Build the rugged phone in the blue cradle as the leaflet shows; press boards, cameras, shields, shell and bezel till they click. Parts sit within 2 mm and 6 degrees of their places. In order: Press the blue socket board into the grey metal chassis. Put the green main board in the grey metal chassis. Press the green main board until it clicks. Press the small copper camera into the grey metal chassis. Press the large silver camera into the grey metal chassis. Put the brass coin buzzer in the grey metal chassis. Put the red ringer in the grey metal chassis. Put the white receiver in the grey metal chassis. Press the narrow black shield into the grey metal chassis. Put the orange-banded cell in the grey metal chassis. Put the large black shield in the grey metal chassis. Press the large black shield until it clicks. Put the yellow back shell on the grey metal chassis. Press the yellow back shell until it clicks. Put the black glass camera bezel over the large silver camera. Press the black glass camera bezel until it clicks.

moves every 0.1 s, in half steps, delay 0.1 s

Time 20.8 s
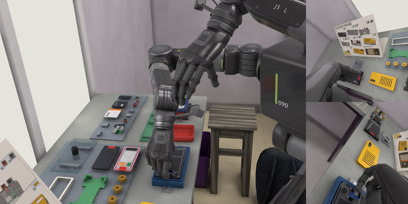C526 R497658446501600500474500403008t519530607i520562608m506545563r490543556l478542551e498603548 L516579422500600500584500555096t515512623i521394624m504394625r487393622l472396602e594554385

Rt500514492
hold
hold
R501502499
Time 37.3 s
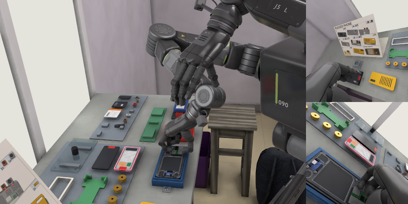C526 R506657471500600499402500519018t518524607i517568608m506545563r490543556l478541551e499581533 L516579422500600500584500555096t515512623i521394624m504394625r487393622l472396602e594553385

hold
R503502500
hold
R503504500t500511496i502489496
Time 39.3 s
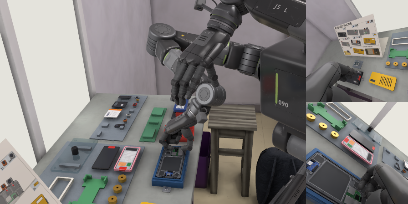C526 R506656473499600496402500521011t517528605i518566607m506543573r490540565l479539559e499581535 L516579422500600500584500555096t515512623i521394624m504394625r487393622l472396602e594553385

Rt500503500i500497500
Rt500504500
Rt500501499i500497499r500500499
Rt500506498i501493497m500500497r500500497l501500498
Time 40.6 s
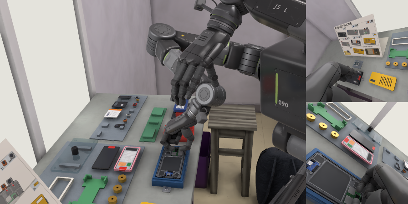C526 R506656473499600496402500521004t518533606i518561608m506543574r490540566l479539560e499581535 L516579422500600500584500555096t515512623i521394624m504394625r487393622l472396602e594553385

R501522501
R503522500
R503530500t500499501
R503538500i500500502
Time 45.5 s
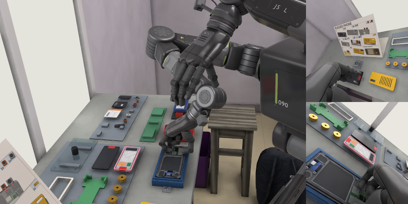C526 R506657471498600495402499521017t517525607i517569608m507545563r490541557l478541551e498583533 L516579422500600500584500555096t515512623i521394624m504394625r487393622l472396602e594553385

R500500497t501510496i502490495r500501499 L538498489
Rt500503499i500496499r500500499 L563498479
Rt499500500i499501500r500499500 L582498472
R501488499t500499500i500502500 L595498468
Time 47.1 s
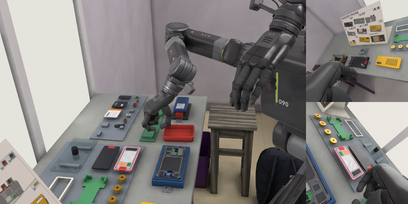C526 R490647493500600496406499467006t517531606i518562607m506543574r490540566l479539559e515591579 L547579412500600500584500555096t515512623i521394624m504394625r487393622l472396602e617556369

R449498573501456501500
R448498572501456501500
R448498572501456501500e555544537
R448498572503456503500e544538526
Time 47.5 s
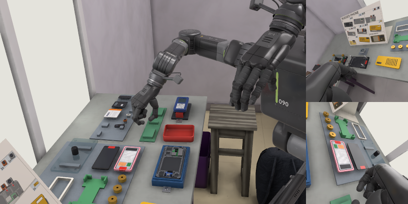C526 R480647506500600497418498443008t517531606i518564608m506543574r490540566l479539559e530602594 L547579412500600500584500555096t515512623i521394624m504394625r487393622l472396602e617556369

R448498572503456503500
R448498572503456503500
R448500574501456501500
R449504573501458501500
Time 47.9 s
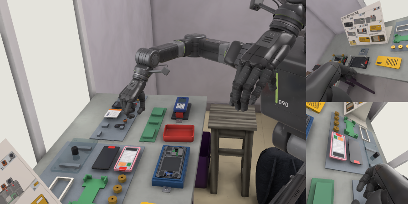C526 R470647520500600498437498422008t517531606i518564608m506543574r490540566l479539559e536607597 L547579412500600500584500555096t515512623i521394624m504394625r487393622l472396602e617556369

R449510570501456501500
R457520558504456501500
R465528547503456500500
R479528529501464501500
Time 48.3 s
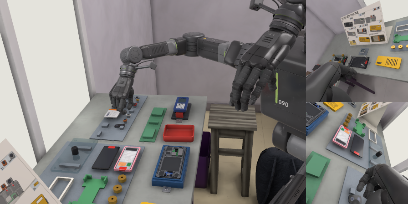C526 R461650533500600499461499408008t517531606i518564608m506543574r490540566l479539559e534606596 L547579412500600500584500555096t515512623i521394624m504394625r487393622l472396602e617556369

R489524515501472501500
R499514504501484501500
hold
hold
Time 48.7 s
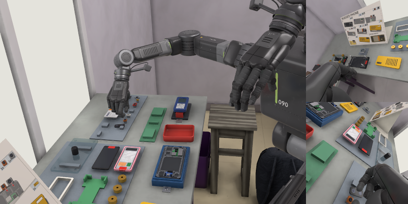C526 R458654536500600499476499403008t517531606i518564608m506543574r490540566l479539559e530603594 L546579412500600500584500555096t515512623i521394624m504394625r487393622l472396602e617556369

hold
hold
hold
L504496498
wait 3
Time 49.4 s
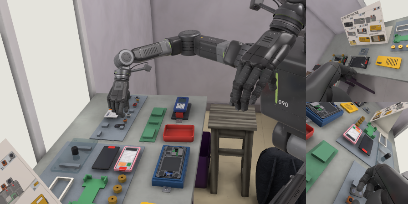C526 R458655536500600500476500403008t517531606i518564608m506543574r490540566l479539559e530603594 L547579412500600500584500555096t515512623i521394624m504394625r487393622l472396602e617556369

R501512499501498501500
R501526499
R503532500
R503526500
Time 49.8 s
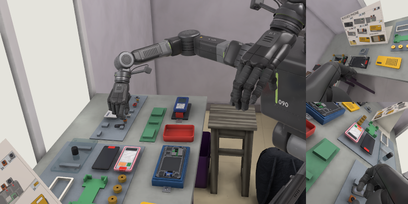C526 R458658536500600500477500403008t517531606i518564608m506543574r490540566l479539559e530603594 L547579412500600500584500555096t515512623i521394624m504394625r487393622l472396602e617556369

R501516499
R501510499
hold
hold
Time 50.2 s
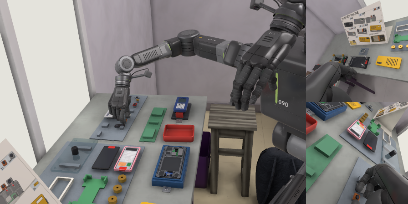C526 R458661536500600500477500403008t517531606i518564608m506543574r490540566l479539559e529603593 L547579412500600500584500555096t515512623i521394624m504394625r487393622l472396602e617556369

hold
Rt500505500i500495500
hold
Ri500495500
Ri501495500
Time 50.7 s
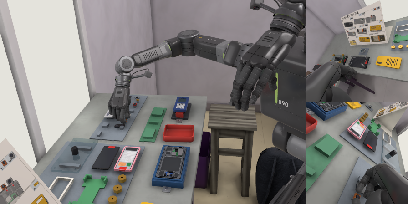C526 R458661536500600500477500403002t517535606i518560608m506543574r490540566l479539559e529603593 L547579412500600500584500555096t515512623i521394624m504394625r487393622l472396602e617556369

Rt500499500i500497500
Rt500499499i500498498m500500499r500500499
Rt501502498i501496497m500500497r500500497l500500498
Rt501505497i501495497
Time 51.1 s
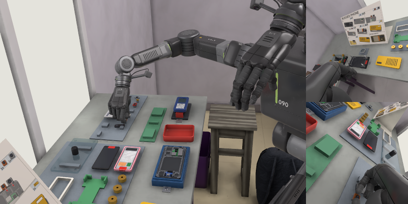C526 R458661536500600500477500403002t517534606i518558608m506543574r490540566l479539559e529603593 L547579412500600500584500555096t515512623i521394624m504394625r487393622l472396602e617556369

R501494499i501496498m500500497r500500497l500500497
R501486499t501507497i501494498m500500497r500500497
R501474499m500500497r500500497l501500498
R503460500m500500497r500500497l501501498
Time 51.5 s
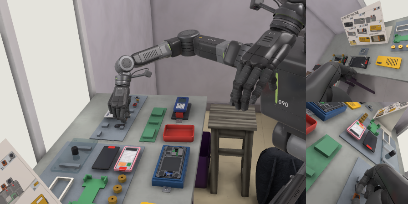C526 R458660536500600500477500403002t518534606i519557608m506543570r490540562l479539556e529603593 L547579412500600500584500555096t515512623i521394624m504394625r487393622l472396602e617556369

R503462500m500500497r500500497l501501498
R503476500
Rm500500497r500501497l500500498
hold
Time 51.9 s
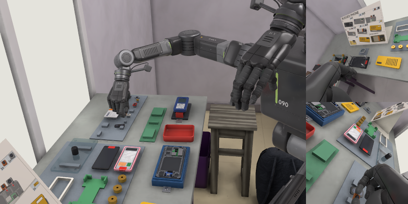C526 R458655536500600500477500403002t518534607i519557609m506544567r490540559l479540554e530603594 L547579412500600500584500555096t515512623i521394624m504394625r487393622l472396602e617556369

Rm500500497l500500498
R503494497t500508496i501492496m500501498r499501499l500501498
R505480491500498500500t501510495i502491495r499501499
R513464480m500501499
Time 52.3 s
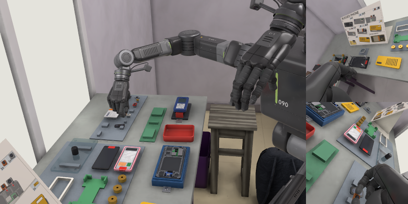C526 R458655536500600500477500403002t518534607i519557609m506544563r490541557l479541552e530603594 L547579412500600500584500555096t515512623i521394624m504394625r487393622l472396602e617556369

R528458458t501511494i501490494r500501499l500501499
R544462434
R557476414500498500500
R562486403
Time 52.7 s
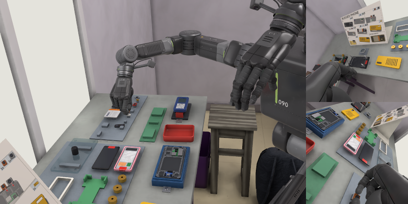C526 R464648527500600500478500403002t518534607i518557609m506545563r490542556l478542551e530603594 L547579412500600500584500555096t515512623i521394624m504394625r487393622l472396602e617556369

R566494398
R566496398500498500500
R566498398
R566498395499498499500
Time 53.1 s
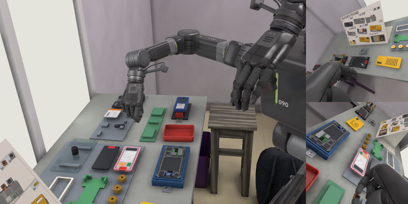C526 R476647509500600501479501402002t518534607i518557609m506545563r490542556l478542551e528601592 L547579412500600500584500555096t515512623i521394624m504394625r487393622l472396602e617556369

R568498397
R566498398498498496500e454470458
R565502400498498496500e453466448
R564510401498498496500e449462440
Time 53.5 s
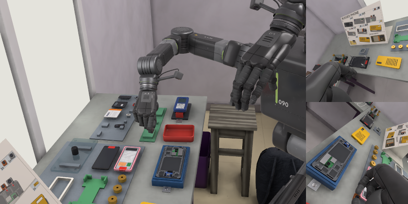C526 R488647490501600500480500402002t518534607i518557609m506545563r490542556l478542551e521597586 L547579412500600500584500555096t515512623i521394624m504394625r487393622l472396602e617556369

R557526414498498496500e456472441
R544536432
R528542458498500496500
R515534478
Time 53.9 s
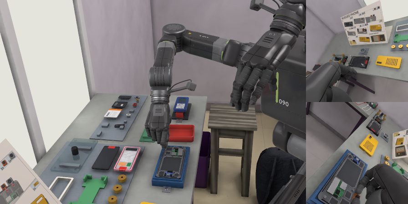C526 R498652474504600500481501402002t518534607i518557609m506545563r490542556l478542551e512591575 L547579412500600500584500555096t515512623i521394624m504394625r487393622l472396602e617556369

R505520494
R503508500
hold
hold
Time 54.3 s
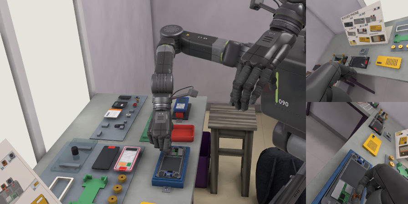C526 R499656473505600499481500402002t518534607i518557609m506545563r490542556l478542551e510592573 L547579412500600500584500555096t515512623i521394624m504394625r487393622l472396602e617555369

R503496500500498500500
hold
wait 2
R500500500500502500500
R500502500
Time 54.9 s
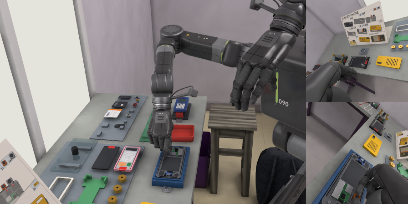C526 R499656473505600499482500402002t518534607i518557609m506545563r490542556l478542551e510592573 L547579412500600500584500555096t515512623i521394624m504394625r487393622l472396602e617555369

R500504500500502500500
R500506500500502500500t501510495r500501500
R501506499
R503508500
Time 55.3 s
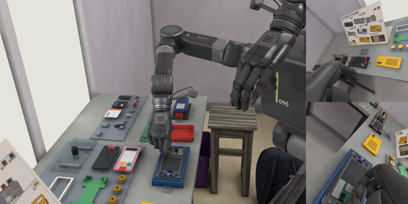C526 R498657473505600499480500402002t518534607i518557609m506545563r490543556l478542551e510592573 L547579412500600500584500555096t515512623i521394624m504394625r487393622l472396602e617556369

R503512500
R503520500
R503530500
R501536501
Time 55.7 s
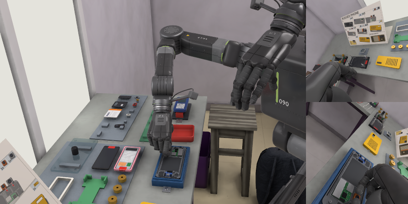C526 R498658473505600499480500402002t518534606i518557608m506545563r490543556l478542550e510593572 L547579412500600500584500555096t515512623i521394624m504394625r487393622l472396602e617555369

R501536501
R501532501
R500520500
R500508500
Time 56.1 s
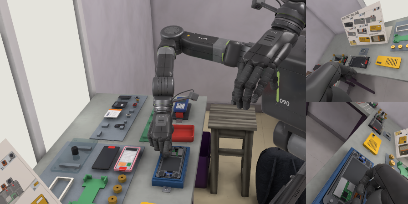C526 R498659473504600498480498402003t518534605i518558607m506545563r490543556l478542550e510593572 L548579413500600500584500555096t515512623i521394624m504394625r487393622l472396602e617556369

R500500500
R501494499
R503494500
hold
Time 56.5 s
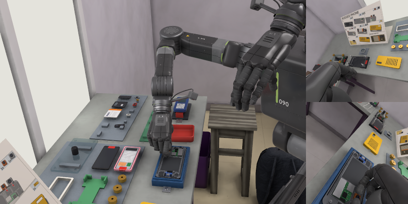C526 R498659473505600499480500402002t518533606i518557608m506545563r490543556l478542550e510593572 L547579412500600500584500555096t515512623i521394624m504394625r487393622l472396602e617556369

hold
R501492499
R501490499
hold
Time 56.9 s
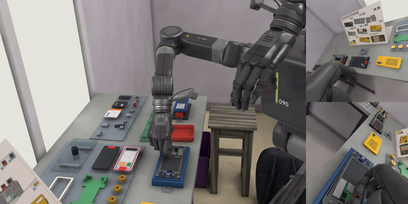C526 R498658473505600499480500402002t518534607i518557608m506545563r490543556l478542550e510593572 L547579412500600500584500555096t515512623i521394624m504394625r487393622l472396602e617555369

hold
hold
hold
R503500500
R503502500t501508496i502492496
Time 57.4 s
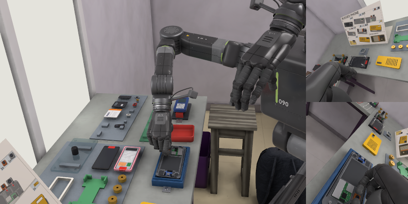C526 R498657473505600499480500402002t518534607i518557608m506545563r490543556l478542550e510593573 L547579412500600500584500555096t515512623i521394624m504394625r487393622l472396602e617555369

Rt500503499i500497499
Rt500499500i500501500
Rt500498500
R501500501t500498500i500503500
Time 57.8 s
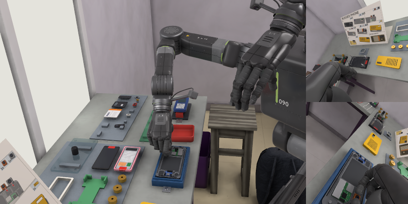C526 R498658473505600499480500402003t518533607i518557608m506545563r490543556l478542550e510593573 L547579412500600500584500555096t515512623i521394624m504394625r487393622l472396602e617555369

Rt500498500i500504500m500500501r500499501l500500501
Rt500501500m500499505r500498503l500498504
Rm500499506r500499503l501497504
R503496500m500500506r500498506l500499504
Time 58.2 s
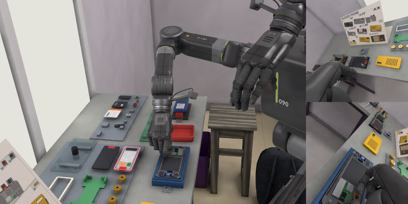C526 R498658473505600499480500402006t518532607i518561608m506544565r490542558l478541553e510593573 L547579412500600500584500555096t515512623i521394624m504394625r487393622l472396602e617555369

R503488500m500500506r500500504l500500502
R503478500t499498499i499502499m500500505r500499503l500500502e501490501
R501468501500508500500t499495499i499504499m500500504r500500502e505488507
R499464507501518501500r500500502l500500502e510488509
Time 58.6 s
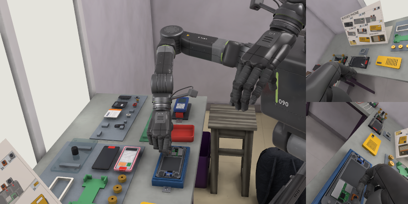C526 R498656473505600499480500402006t517532606i518562608m506544573r490541563l478540556e510593573 L547579412500600500584500555096t515512623i521394624m504394625r487393622l472396602e617556369

R495458523501532501500t500497500m500500501r500500502e521492527
R492456541501538501500i500501500r500500502l500500502
R490460561503542500500
R486472574503544500500l501500501
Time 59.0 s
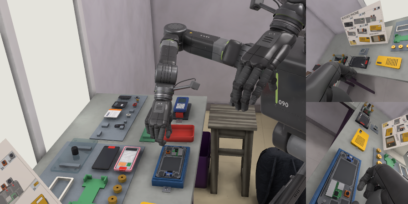C526 R497649478504600499461500408011t517528606i518565608m506544574r490541565l478540558e514591577 L547579412500600500584500555096t515512623i521394624m504394625r487393622l472396602e617556369

R482484581503544500500r500500501l501500501
R479492584503544500500
R479496584503544500500l500499501
R481498583504544501500
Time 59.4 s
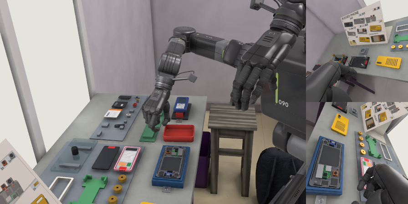C526 R493646494504600499436502423012t517528606i518566608m506544574r490541566l479540559e523597588 L547579412500600500584500555096t515512623i521394624m504394625r487393622l472396602e617556369

R481498583503542503500
R481498583503542503500
R481498583503542500500
R481498583503544500500e549538523
